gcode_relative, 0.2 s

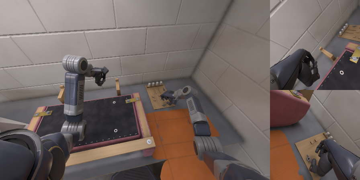R 617 -157 63, -1 1 -100, 65 76 0, 12, tips 17 28 106, 17 67 107, 6 43 74, -10 40 67, -21 39 59. L 524 280 303, 0 0 -100, -100 0 0, 4, tips 18 -33 106, 18 -59 108, 7 -45 63, -10 -43 56, -22 -42 50. Base. Camera 112 13 738, 66 10 -75, 16 -99 0

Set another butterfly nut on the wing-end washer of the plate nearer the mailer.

T1 G91 G1 X-0.6 Y0.8 Z-23.5 A0.0 B0.0 C0.0 S12.0
T2 G91 G1 X0.0 Y0.0 Z0.0 A0.0 B0.0 C0.0 S0.2
